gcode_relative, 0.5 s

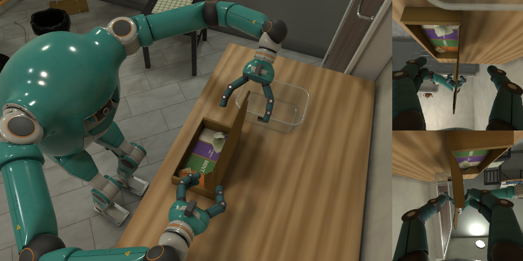R 598 -116 146, -7 93 -36, -100 -6 2, 43, tips 0 -31 145, 12 29 147, -12 30 146. L 586 152 148, 3 -76 -65, 100 4 0, 115, tips 0 67 146, 12 -65 147, -12 -65 147. Base. Camera 717 -402 818, -27 51 -82, 88 47 1

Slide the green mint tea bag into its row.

T1 G91 G1 X9.8 Y-27.8 Z33.0 A-17.5 B-1.1 C2.1 S43.5
T2 G91 G1 X-1.7 Y37.6 Z30.4 A6.2 B0.7 C1.8 S115.2
